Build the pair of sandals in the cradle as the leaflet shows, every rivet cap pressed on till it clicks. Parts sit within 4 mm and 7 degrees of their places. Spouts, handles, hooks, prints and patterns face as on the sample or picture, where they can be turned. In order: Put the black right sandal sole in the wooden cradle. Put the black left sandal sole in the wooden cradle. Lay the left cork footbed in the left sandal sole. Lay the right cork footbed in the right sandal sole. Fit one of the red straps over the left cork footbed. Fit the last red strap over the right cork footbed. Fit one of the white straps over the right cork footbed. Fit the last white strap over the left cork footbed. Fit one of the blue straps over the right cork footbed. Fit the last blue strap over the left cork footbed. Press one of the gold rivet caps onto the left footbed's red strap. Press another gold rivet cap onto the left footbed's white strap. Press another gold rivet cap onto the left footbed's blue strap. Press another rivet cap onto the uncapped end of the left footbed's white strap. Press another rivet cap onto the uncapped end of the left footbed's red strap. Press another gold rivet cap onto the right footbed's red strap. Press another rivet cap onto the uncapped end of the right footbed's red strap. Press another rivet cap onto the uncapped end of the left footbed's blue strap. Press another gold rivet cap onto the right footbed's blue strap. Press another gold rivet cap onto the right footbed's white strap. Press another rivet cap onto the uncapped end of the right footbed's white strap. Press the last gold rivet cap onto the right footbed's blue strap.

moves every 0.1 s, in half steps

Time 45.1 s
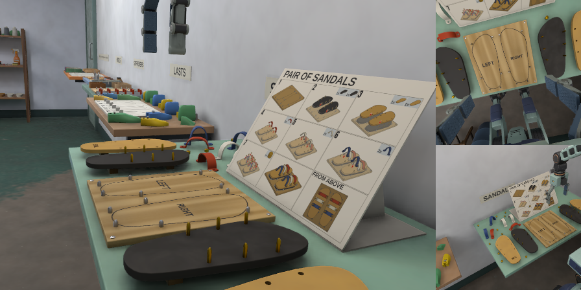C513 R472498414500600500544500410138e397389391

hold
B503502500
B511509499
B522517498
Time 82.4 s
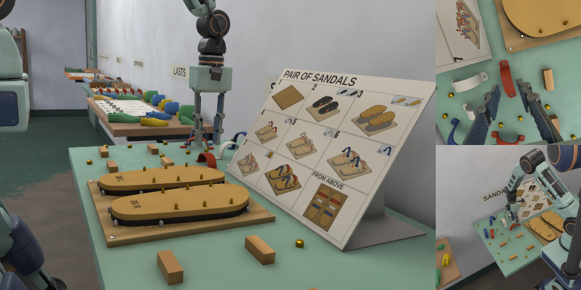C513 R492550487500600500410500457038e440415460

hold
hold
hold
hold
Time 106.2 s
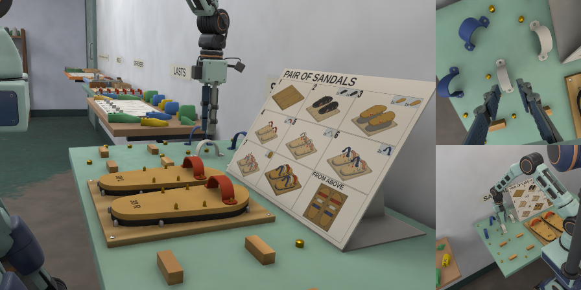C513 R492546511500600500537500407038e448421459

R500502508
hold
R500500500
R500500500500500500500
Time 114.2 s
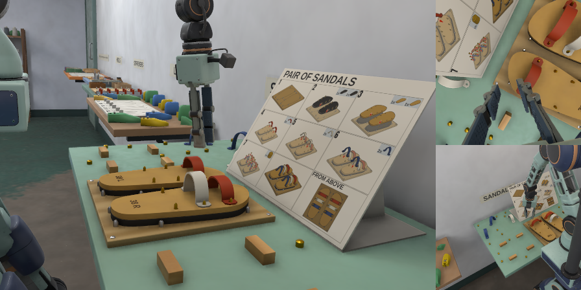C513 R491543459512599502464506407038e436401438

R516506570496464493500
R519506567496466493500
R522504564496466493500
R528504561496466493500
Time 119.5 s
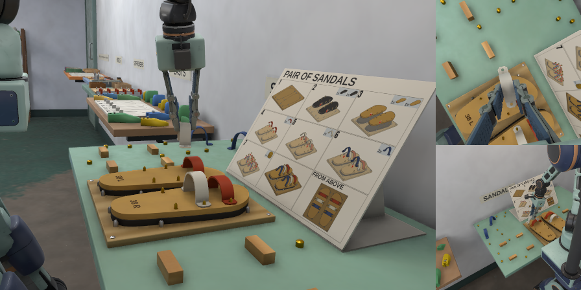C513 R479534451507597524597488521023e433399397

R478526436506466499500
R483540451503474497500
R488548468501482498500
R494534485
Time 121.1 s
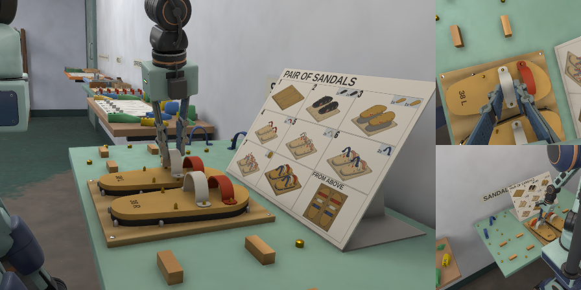C513 R475546439502596528590486542023e439407384

R500510500
R500510500
hold
R500502500
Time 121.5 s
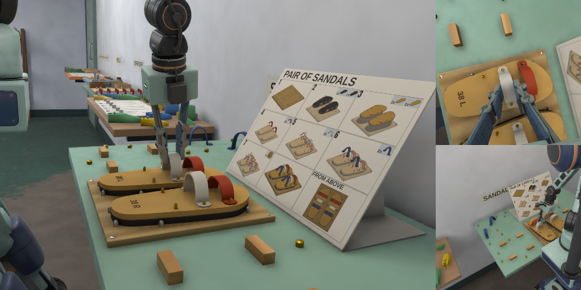C513 R475548439502596528590485542023e441408385

hold
hold
R500500500
hold
hold
hold
R500500500500500500512
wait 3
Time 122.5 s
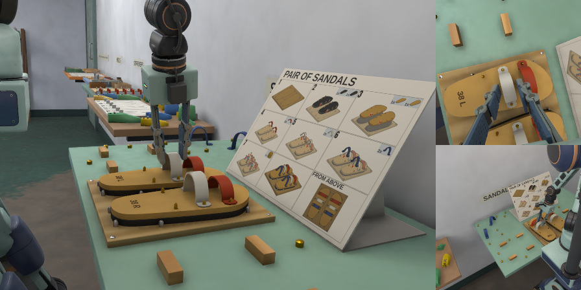C513 R475548439502596528590485542035e441407385

R500492500
R500470500
R504452507498498499500
R514446532496494499500
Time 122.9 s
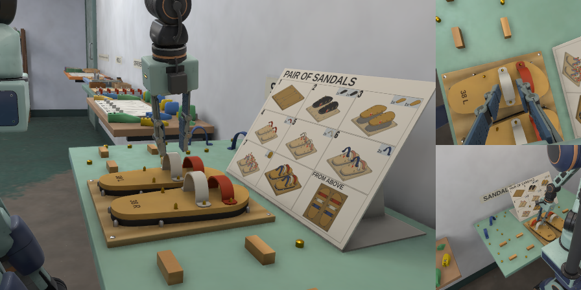C513 R475542440503596527589485543035e436404385

R527456559496488499500
R538478579493486498500
R543496590493484496503
R542506595493484496500
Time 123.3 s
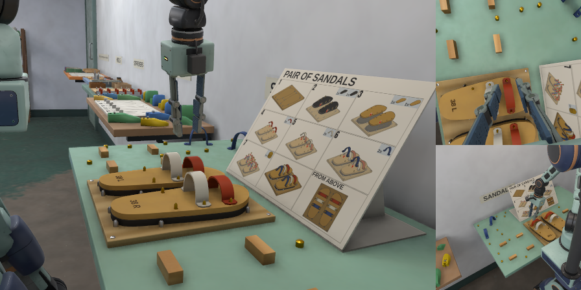C513 R483536456502597523584486552037e441404396

R543508590493484498500
R543508590493484498500
R543508590493484496500
R542508593493484496500
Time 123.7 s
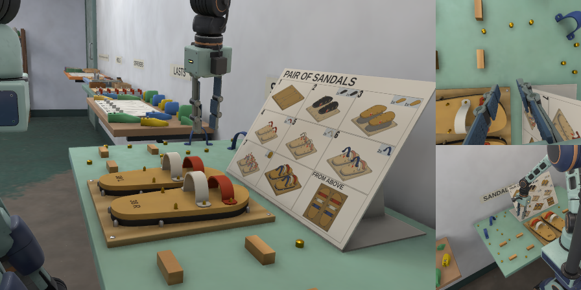C513 R492538476501599517577489563038e453411411

R542508593493484496500
R543508590493484498500
R541508591493484498500
R543510590493484498500
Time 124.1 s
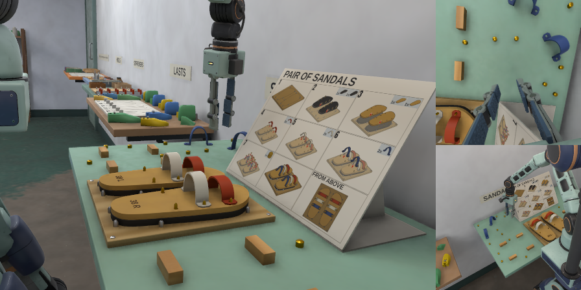C513 R502540496500599511568492573038e463422426

R542508593493484498500
R544508592493484498500
R543508590493482496500
R544508592495482497500
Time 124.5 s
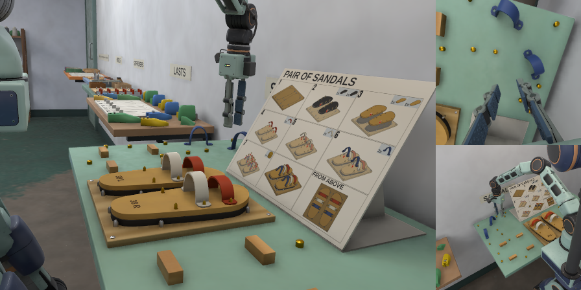C513 R511542517499600505558497582038e468438445

R540506587495486497500
R537506573495488497500
R526504553497490497500
R515502525
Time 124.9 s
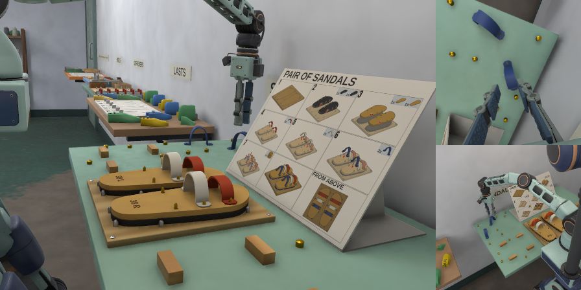C513 R518543532499600500549500587038e466456464

hold
hold
hold
R500500502500500500500
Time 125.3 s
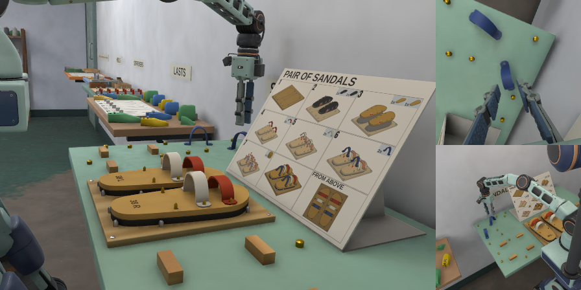C513 R519543533500600501549499587038e466457464

hold
R500512500
R500524498
R500534498
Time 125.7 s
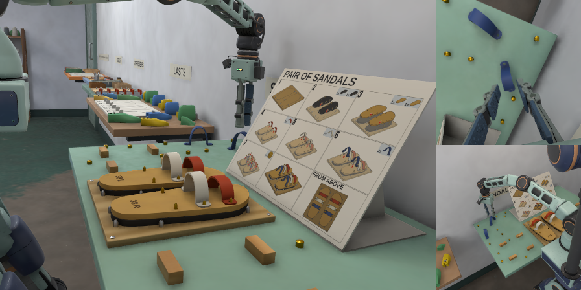C513 R518546533500600501549499587038e466458465

R500536498
R500532498
R500524500
R500512500
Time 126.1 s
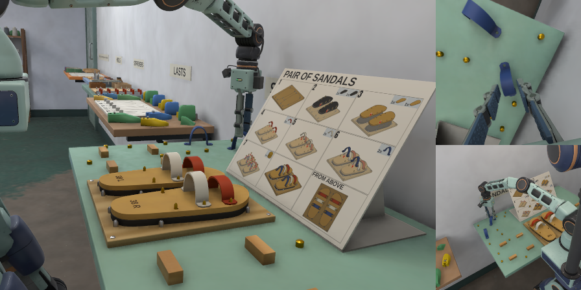C513 R519553533500600501549499587038e466462465

hold
R500500500
R500500500500500500481
hold
hold
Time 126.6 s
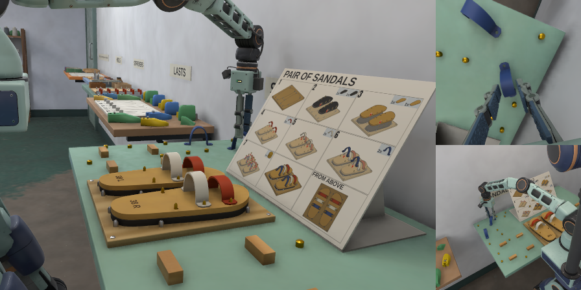C513 R518553533500600501549499587031e466462465

hold
hold
hold
R500498500500502500495
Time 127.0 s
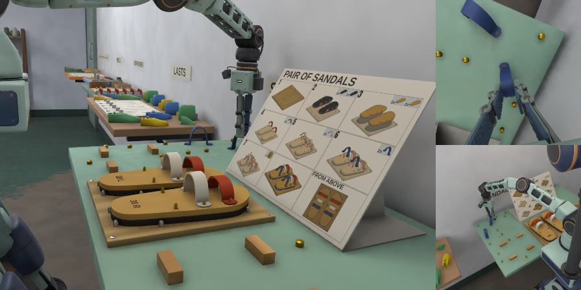C513 R518553533500600501549499587023e466462465

R491488482500504500500
R479474458500506500500
R469458436500508500500e514412426
R462452423500512502500e506406418
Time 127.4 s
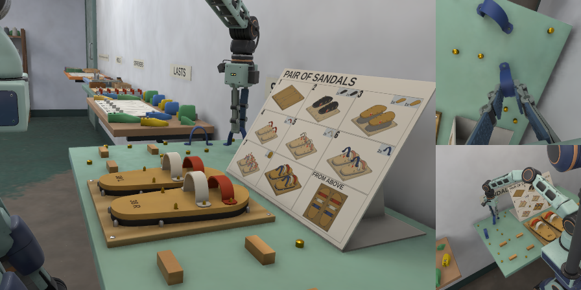C513 R513547523501600501554499584023e468449455

R459452418500512502500
R456452416499512502500
R458454416499512502500
R462456415499512502500
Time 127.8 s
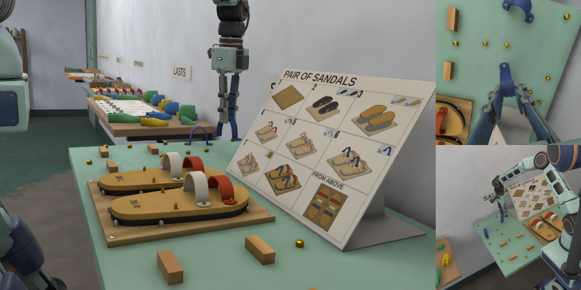C513 R504536504501600501562498579023e464428438

R464460412499512502500
R463462410499514502500
R464466408499514502500
R468470407499512502500
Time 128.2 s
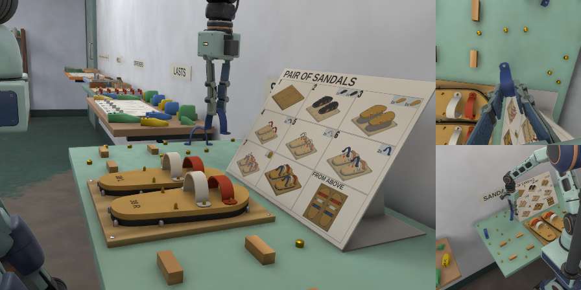C513 R496529484501600501569498572023e455413424

R470474404499512502500
R472478404499512502500
R474482403499514502500
R476486403499514502500
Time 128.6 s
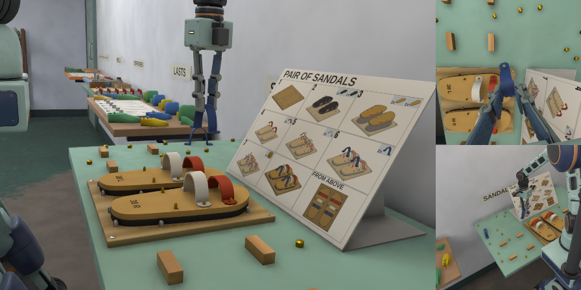C513 R490524462501600501576499565023e443402412

R475490399499514502500e448470455
R477492401500514500500e449474459
R480496398500514500500e449476468
R480498398498512500500e450480475
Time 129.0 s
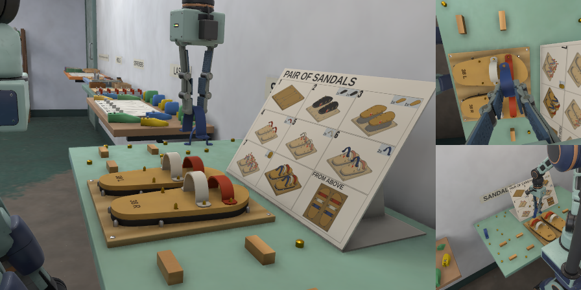C513 R485523440501600501583499556023e430396404

R480500398498512500500
R480500398499514502500
R481506400499514502500
R481516402498514500500
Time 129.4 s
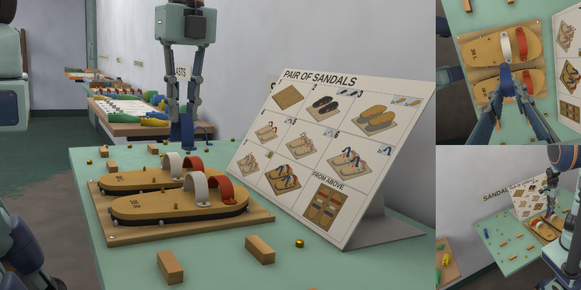C513 R481524417500600501588500547023e421393399

R484536413498512500500
R488558429498510500500
R492570452
R497566478500502498500
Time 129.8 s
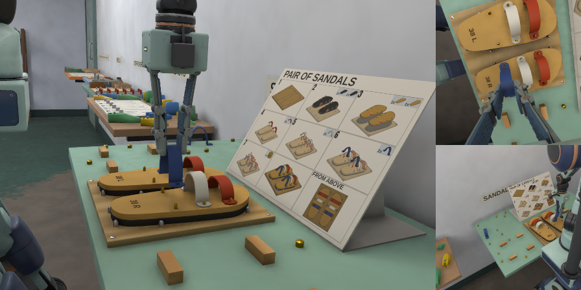C513 R479537403500600501591500542023e425396391

R497542495
hold
hold
hold
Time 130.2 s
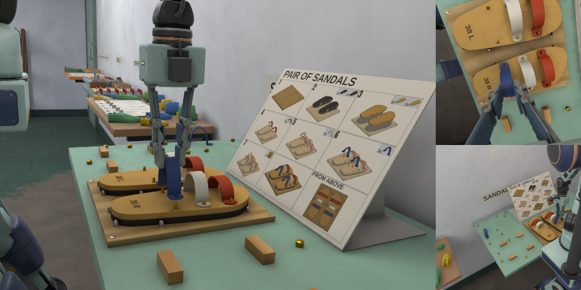C513 R478540403501600501591499542023e429398390

hold
R502504500
R502508500
R500510500
R500510500
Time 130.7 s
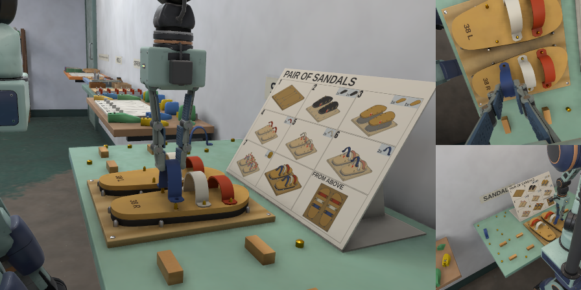C513 R479542403500600501591499542023e430399390

R500512500
R500512500
R500510500
R500510500
